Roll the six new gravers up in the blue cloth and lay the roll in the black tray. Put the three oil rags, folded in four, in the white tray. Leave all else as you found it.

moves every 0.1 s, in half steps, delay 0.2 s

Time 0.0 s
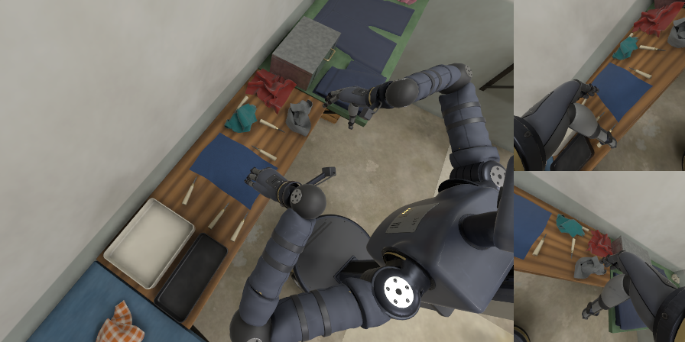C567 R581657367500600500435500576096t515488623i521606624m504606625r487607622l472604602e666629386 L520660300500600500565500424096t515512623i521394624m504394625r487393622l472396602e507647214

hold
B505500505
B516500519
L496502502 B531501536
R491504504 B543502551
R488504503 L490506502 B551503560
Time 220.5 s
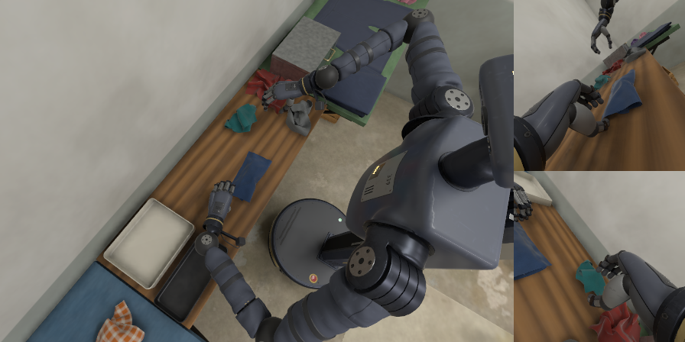C567 R528677386474597501403474502050t515514624i522579625m504579625r487580622l472581609e632612421 L488708310514580558482560422030t515474623i521430625m504428624r487427622l472425609e522669204

L505500511t500501500i500499500
L505500511500500500500i500500501m500502500r500501500l501501500
L505500511i500500501
L504502509
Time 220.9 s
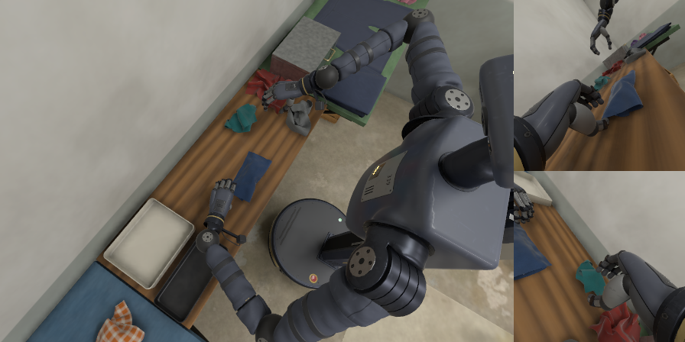C567 R528677386474597501403474502050t515514624i522579625m504579625r487580622l472581609e632612421 L489708313514579559482561423031t515475624i521429625m504428625r487428622l472426609e522670206

L504502509502500499500i500502499r500503500l500504500
L503500507t501496500i500504499m500502500r500507500l500507500
L502498506502500499500t501491498i500506498m500503499
L502496504504500498500t501485497i500508499m500504499l500504500
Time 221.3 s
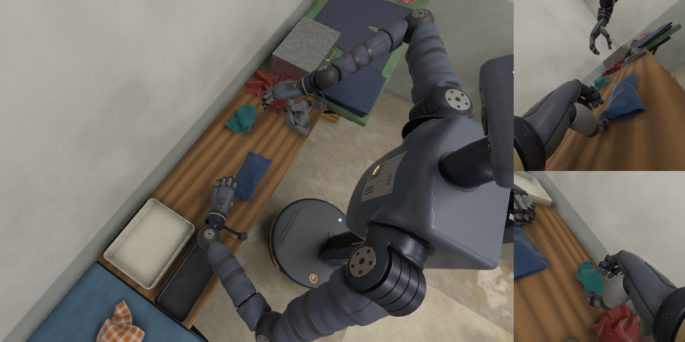C567 R528677386474597501403474502050t515514624i522579625m504579625r487580622l472581609e632612421 L490708315514579560482561423031t515477624i521431625m504430625r487430622l473428609e522671207

L501494502i500507499m500504499r500502500l500503500
L502494499503500501500t499503502i500499501m500503501r501500500l500501500
L501494497503500501500t500504502i500498501m500500501r500503500l500503500
L498496496502500499500t500496499i500503499m500502499r500503500l500503500
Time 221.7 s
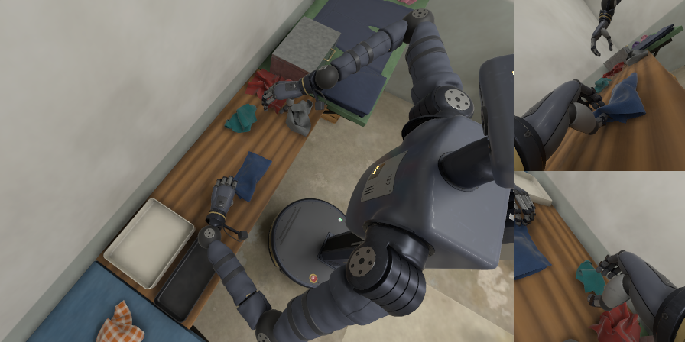C567 R528677386474597500403474502050t515514624i522579625m504579625r487580622l472581609e632612421 L490707316515578561482563424011t516463621i521439624m504434624r487436622l473434609e523672207

L498496496502500499500t502483494i499510497m500505498r500504500l500504500
Lt500501501i500501501m500504500r500500499l500500499
Lt500503501i500497501m500500501r500501500l500501500
Lt500497500i500501500m500501500r500502500l500501500
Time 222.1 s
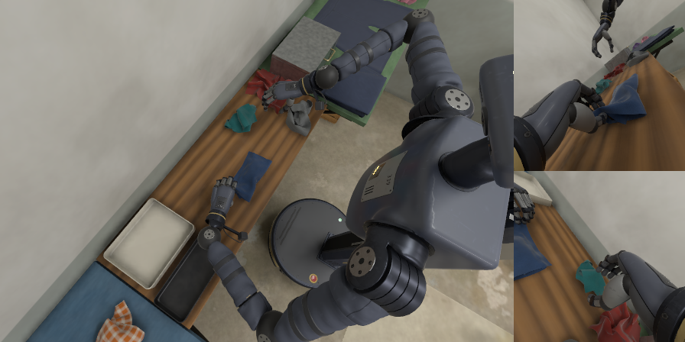C567 R528677386474597501403474502050t515514624i522579625m504579625r487580622l472581609e632612421 L490707315515577562482564425002t516458620i521443623m504438624r488439622l472438609e523672207

Lt501486496i500507498m500503499r500503500l500503500
Lt501490497i500506498
Lt500497499i500503500r500502500l500502500
Lt500499500i500502499r500502500l500502500
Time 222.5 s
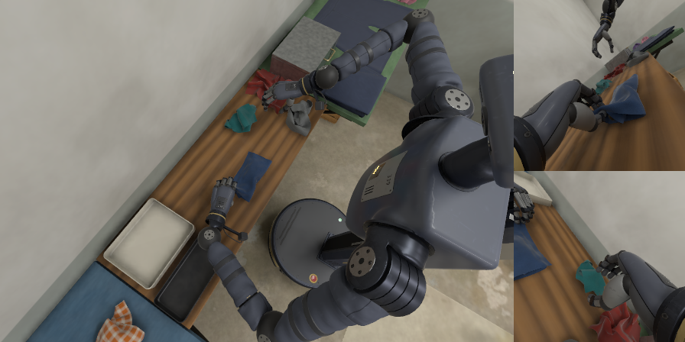C567 R528677386474597501403474502050t515514624i522579625m504579625r487580622l472581609e632612421 L490707315515577562482564425000t516456621i521442624m504440624r488441621l472439609e523672207

Lt500502501i500501500m500499501
Lt500504501
Lt500505502i500499501r500501500l500501500
Lt499505502
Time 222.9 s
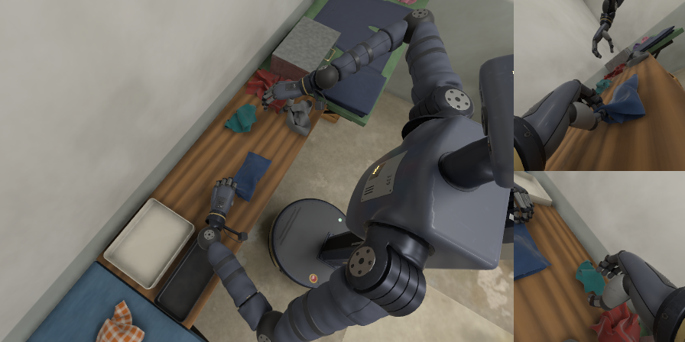C567 R528677386474597501403474502050t515514624i522579625m504579625r487580622l472581609e632612421 L490707315515577562482564425001t516457622i521443624m504440624r488443621l472442609e523672207

hold
Lr500501500l500501500
hold
Lt500501500
hold
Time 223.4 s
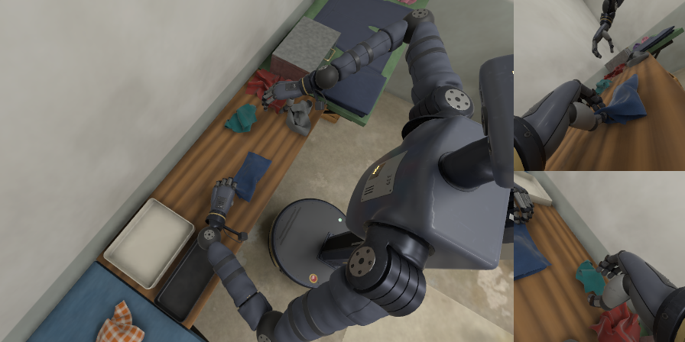C567 R528677386474597501403474502050t515514624i522579625m504579625r487580622l472581609e632612421 L490707315515577562482564425007t515463624i521442625m504440625r488445621l472443609e523672207

hold
hold
L499496498502500499500i500499500
L500490496t500501500r500499500l500499500
L499488494502500499500t500502500r500497500l500497500
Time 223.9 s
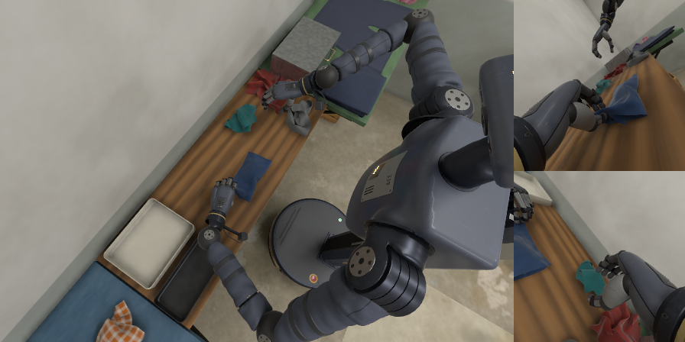C567 R528677386474597501403474502050t515514624i522579625m504579625r487580622l472581609e632612421 L490706315515576563482564426008t515464624i521441625m504440625r488445621l472443609e523672207

L499490494502500499500t500503501r500495500l500494500
Li500499501r500495500
L500498500i500499500
hold
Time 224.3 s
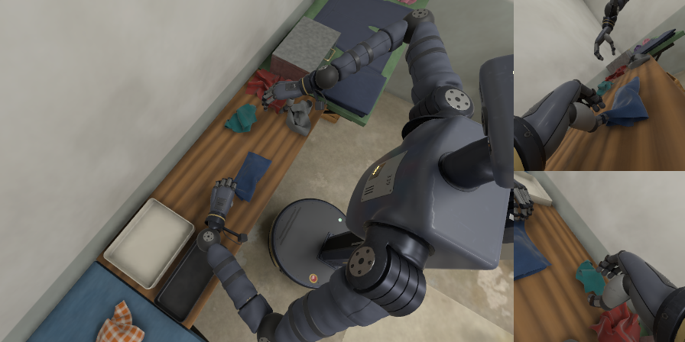C567 R528677386474597501403474502050t515514624i522579625m504579625r487580622l472581609e632612421 L490704314515576564483565426011t515467625i521440625m504440625r488440621l472438609e523671205

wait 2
Lt500496500r500501500l500502500
Lt500493500i500504501m500504501r500504500l500505500
hold
Lt500493499i500505500m500505500r500505500l501505500
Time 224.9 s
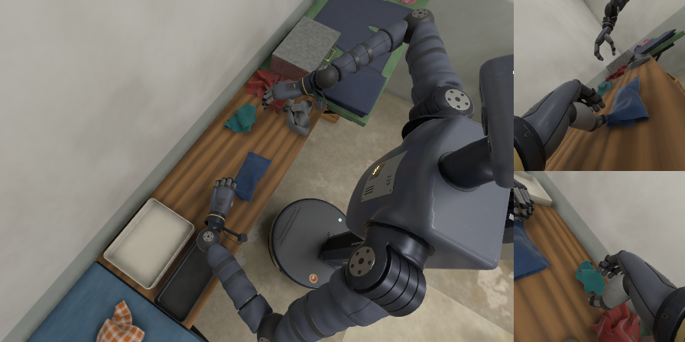C567 R528677386474597501403474502050t515514624i522579625m504579625r487580622l472581609e632612421 L490704314515576564483565426009t515464625i521440625m504441625r488440621l472439609e523671205

Lt500493499i500507499m500506499r500505500l501505500
Lt500494500i500507500m500506500r500505500l500505500
Lt500496500m500505500r500505500l500505500
Lt500495500i500507499m500505500r500505500l500505500
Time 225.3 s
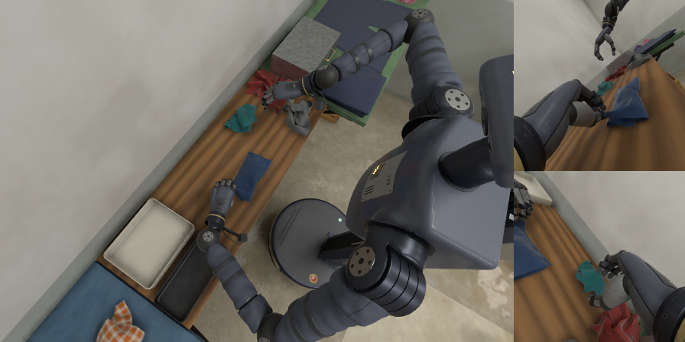C567 R528677386474597501403474502050t515514624i522579625m504579625r487580622l472581609e632612421 L490704314515576564483565426000t515457625i521446626m504448625r488447622l472446609e523671205

Lt501496498i499504498m500501499r500505500
Lt501488496i499509497m500504498
Lt502479493i498511496m500506497
Lt503473490i498514494m501508497
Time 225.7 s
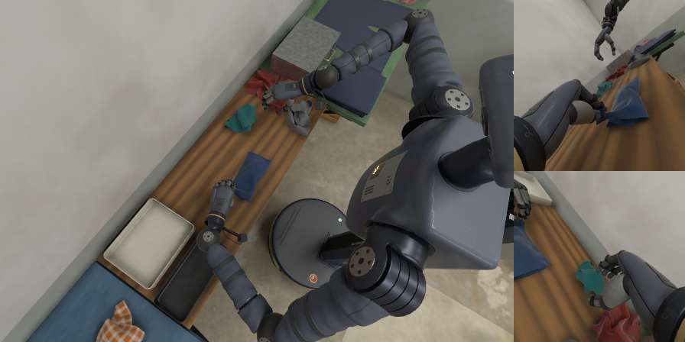C567 R528677386474597501403474502050t515514624i522579625m504579625r487580622l472581609e632612421 L490704314515576564483565426000t514458625i521450625m504450625r488452622l472451609e523671205

Lm501507497
hold
hold
hold
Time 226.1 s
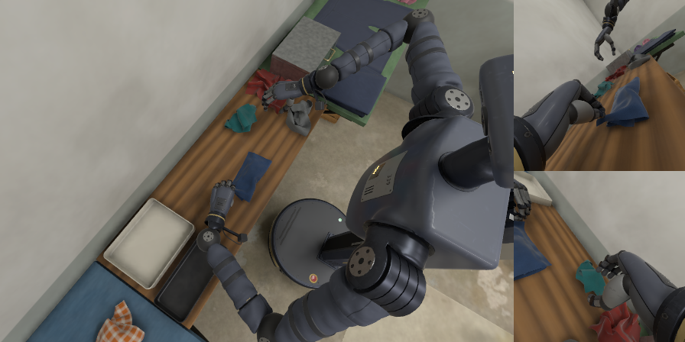C567 R528677386474597501403474502050t515514624i522579625m504579625r487580622l472581609e632612421 L490704314515576564483565426000t512456625i517449626m504450626r488453622l472451609e523671205

hold
hold
hold
hold
Lt505474490
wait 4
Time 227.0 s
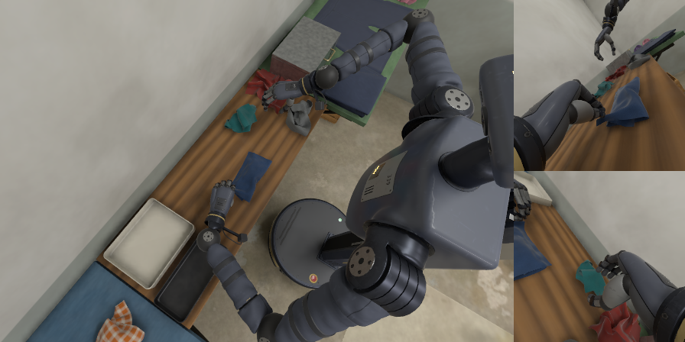C567 R528677386474597501403474502050t515514624i522579625m504579625r487580622l472581609e632612421 L490704314515576564483565426000t512456625i517449626m504450626r488453622l472451609e523671205

hold
hold
hold
hold
hold
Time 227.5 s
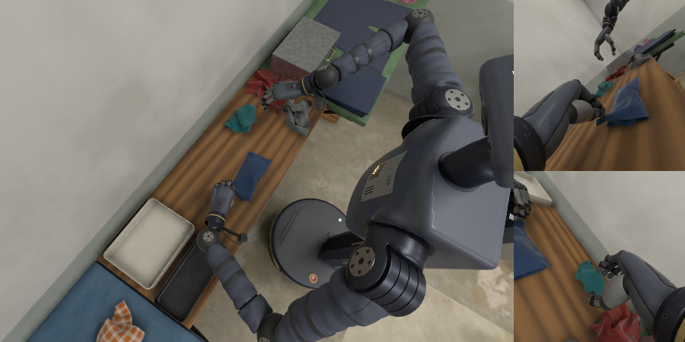C567 R528677386474597501403474502050t515514624i522579625m504579625r487580622l472581609e632612421 L490704314515576564483565426000t512456625i517449626m504450626r488453622l472451609e523671205

hold
hold
hold
hold
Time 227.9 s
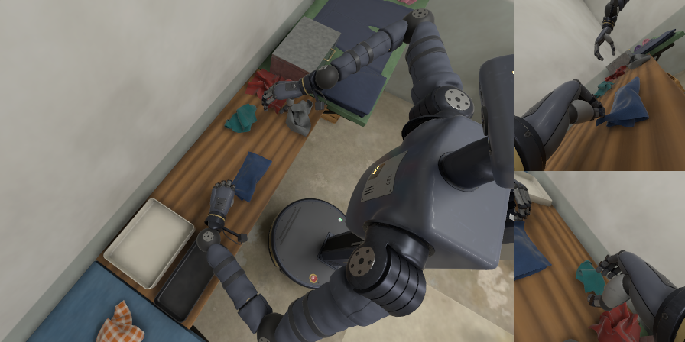C567 R528677386474597501403474502050t515514624i522579625m504579625r487580622l472581609e632612421 L490704314515576564483565426000t512456625i517449626m504450626r488453622l472451609e523671205

hold
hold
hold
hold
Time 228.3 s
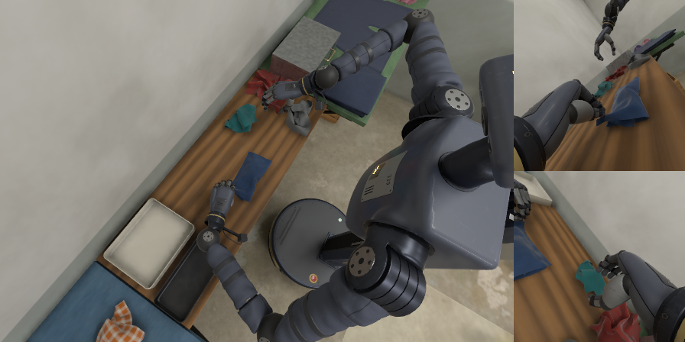C567 R528677386474597501403474502050t515514624i522579625m504579625r487580622l472581609e632612421 L490704314515576564483565426000t512456625i517449626m504450626r488453622l472451609e523671205

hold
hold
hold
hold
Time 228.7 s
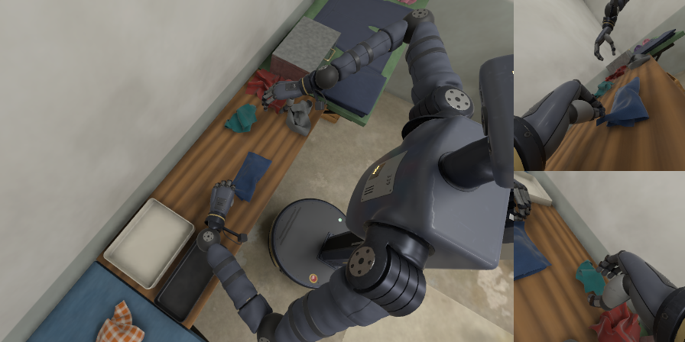C567 R528677386474597501403474502050t515514624i522579625m504579625r487580622l472581609e632612421 L490704314515576564483565426000t512456625i517449626m504450626r488453622l472451609e523671205

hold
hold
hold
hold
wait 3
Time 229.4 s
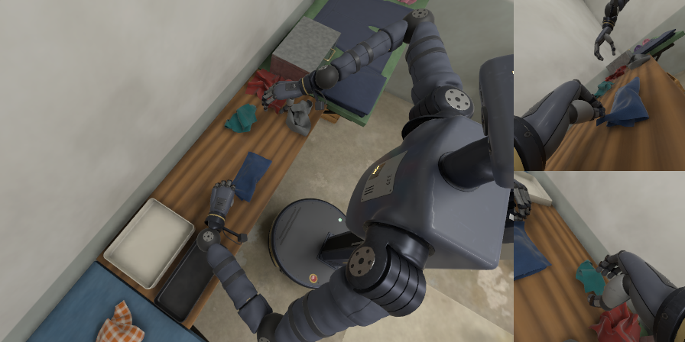C567 R528677386474597501403474502050t515514624i522579625m504579625r487580622l472581609e632612421 L490704314515576564483565426000t512456625i517449626m504450626r488453622l472451609e523671205

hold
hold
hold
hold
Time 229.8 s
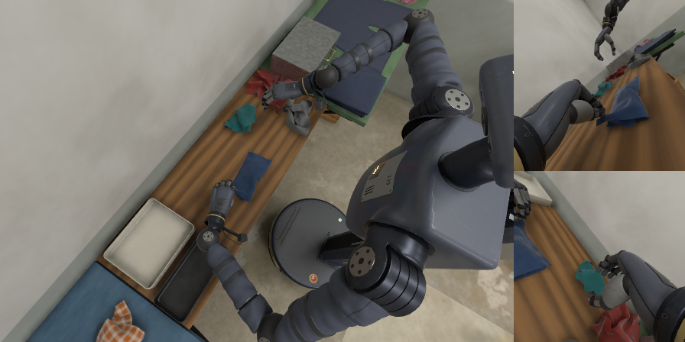C567 R528677386474597501403474502050t515514624i522579625m504579625r487580622l472581609e632612421 L490704314515576564483565426000t512456625i517449626m504450626r488453622l472451609e523671205

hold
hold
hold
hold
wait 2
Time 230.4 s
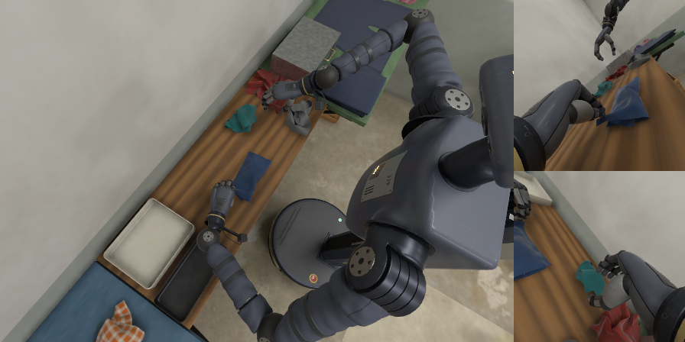C567 R528677386474597501403474502050t515514624i522579625m504579625r487580622l472581609e632612421 L490704314515576564483565426000t512456625i517449626m504450626r488453622l472451609e523671205

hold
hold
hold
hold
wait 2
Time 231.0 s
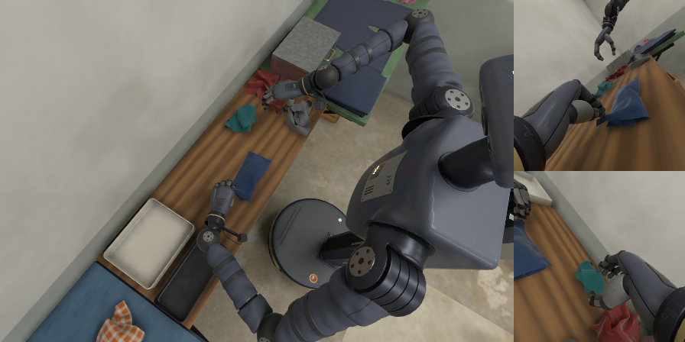C567 R528677386474597501403474502050t515514624i522579625m504579625r487580622l472581609e632612421 L490704314515576564483565426000t512456625i517449626m504450626r488453622l472451609e523671205

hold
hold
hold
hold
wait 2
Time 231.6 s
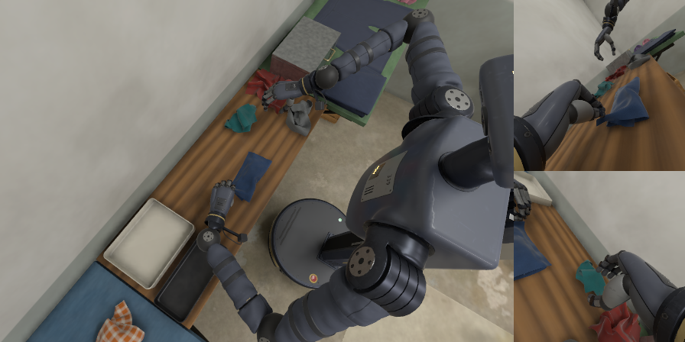C567 R528677386474597501403474502050t515514624i522579625m504579625r487580622l472581609e632612421 L490704314515576564483565426000t512456625i517449626m504450626r488453622l472451609e523671205

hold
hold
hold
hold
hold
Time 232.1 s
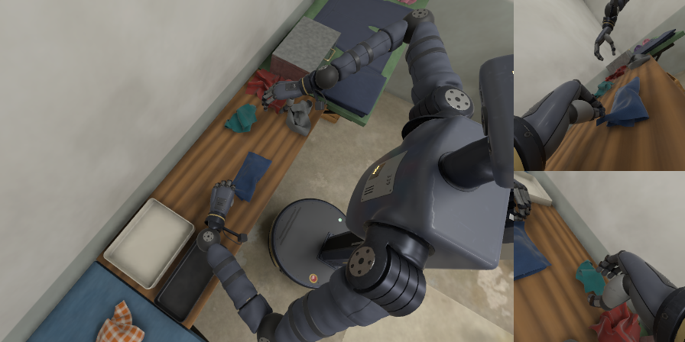C567 R528677386474597501403474502050t515514624i522579625m504579625r487580622l472581609e632612421 L490704314515576564483565426000t512456625i517449626m504450626r488453622l472451609e523671205

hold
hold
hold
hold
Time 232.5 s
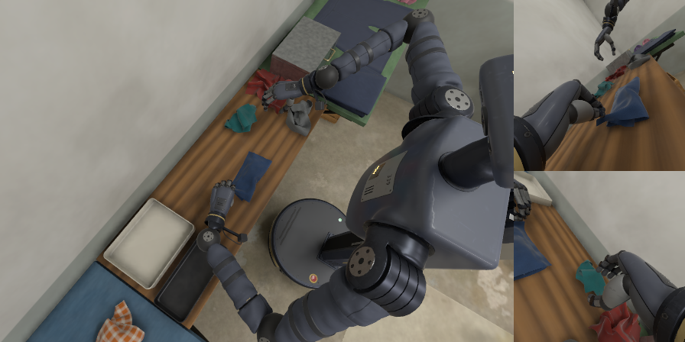C567 R528677386474597501403474502050t515514624i522579625m504579625r487580622l472581609e632612421 L490704314515576564483565426000t512456625i517449626m504450626r488453622l472451609e523671205

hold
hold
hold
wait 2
Lt505476491
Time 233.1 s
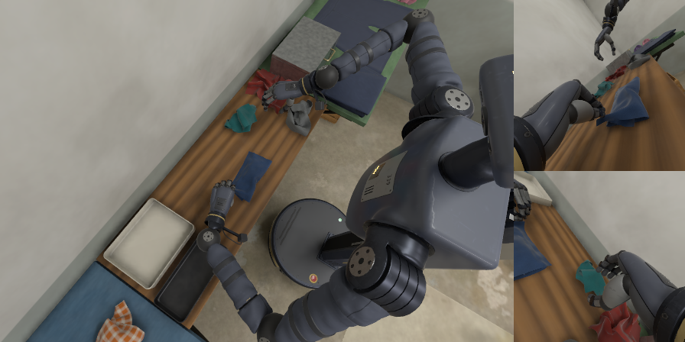C567 R528677386474597501403474502050t515514624i522579625m504579625r487580622l472581609e632612421 L490704314515576564483565426000t512456625i517449626m504450626r488453622l472451609e523671205

L497498497t504486495i503511496m500503497r500497500l500498500
L494498496t503495498i503506498m500500499r500496500l500496500
L491498495t502508500i502493500m500495498r500491500l500489500
L489496496t502503499i501498500m500497500r500496500l500496500
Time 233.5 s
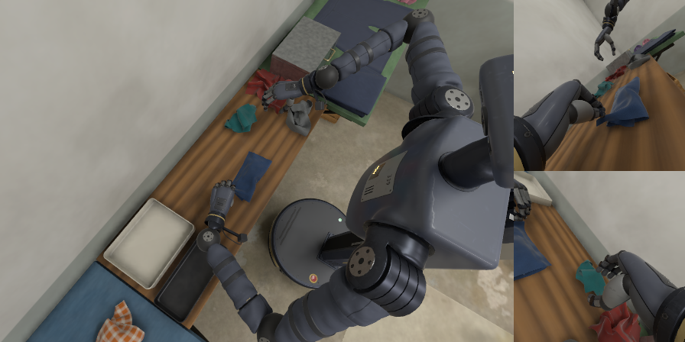C567 R528677386474597501403474502050t515514624i522579625m504579625r487580622l472581609e632612421 L490704313515576564483565426000t513456625i519449626m504450625r488452621l472450609e523671205

L489496496t501510499i501491500m500490501r500493500l500492500
L490498498t501504500i501497500m500496501r500496500l500497500
L491498499t500510500i500490500m500490500r500492500l499490500
L494500501t500503500i500497500m500497500r500495500l500496500
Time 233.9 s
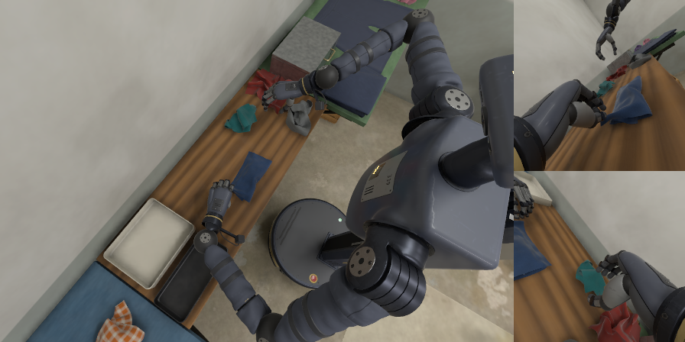C567 R528677386474597501403474502050t515514624i522579625m504579625r487580622l472581609e632612421 L488703313515576564483565426005t515463624i521443626m504443625r488444621l472441609e522671206

L494504502t500508500i500492500m500491500r500491500l500491500
L495508504t500503500i500497500m500497500r500496500l501497500
L497510503t500508500i500492500m500493500r500492500l501493500
L500510504m500495500
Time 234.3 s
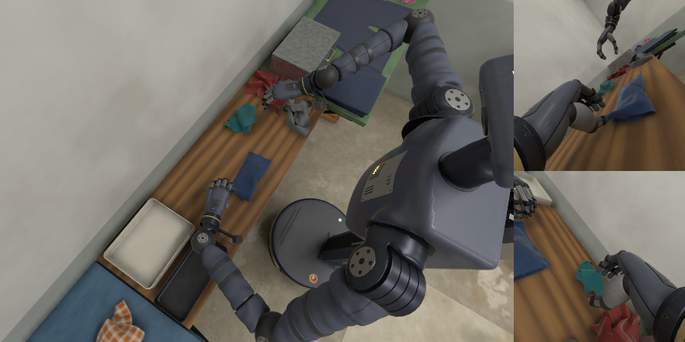C567 R528677386474597501403474502050t515514624i522579625m504579625r487580622l472581609e632612421 L486704313515576564483565426020t515470624i521436626m504435625r488435621l472433609e522671207

L500508504t500503500i500497500m500497500r500497500l500497500
L501506506t500502500i500498500m500498500r500498500l500498500e497500503
L501504508r500499500e494498502
L501500508
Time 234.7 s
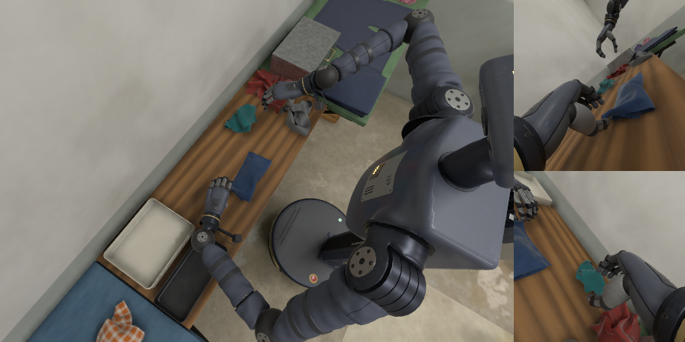C567 R528677386474597501403474502050t515514624i522579625m504579625r487580622l472581609e632612421 L486706314515576564483565426031t515476624i521430626m504430625r488430621l473428609e522672208

L504500509502500499500
L507500510i500501500
L507500510m500501500r500501500l500501500
L507500510
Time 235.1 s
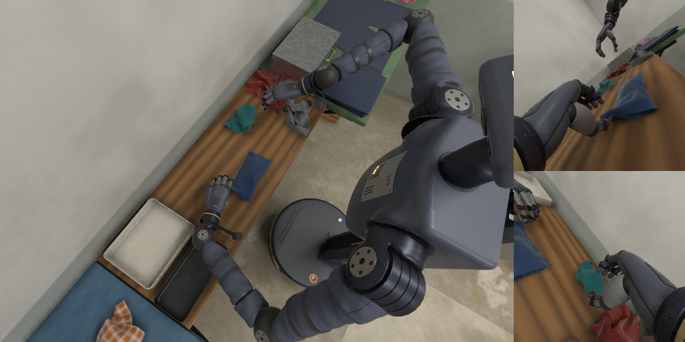C567 R528677386474597501403474502050t515514624i522579625m504579625r487580622l472581609e632612421 L486706316516575564483566427033t515477624i521429626m504429625r488429621l473427609e521672210

L506500508
L506500508
L505500511t500499500
L505500511502500499500
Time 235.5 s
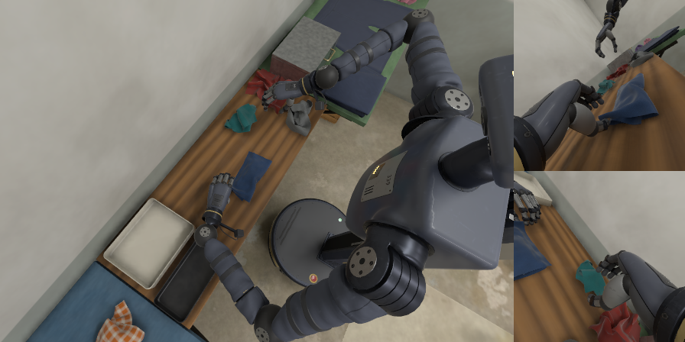C567 R528677386474597501403474502050t515514624i522579625m504579625r487580622l472581609e632612421 L488706318516575564483566427032t515477624i521430626m504430625r488430621l473428609e522673211

L506500508
L506500508t500499500i500502500r500503500l500503500
L505500507t501495499i500504499m500502499r500507500l500507500
Lt500496500i500504500m500504500r500503500l500504500
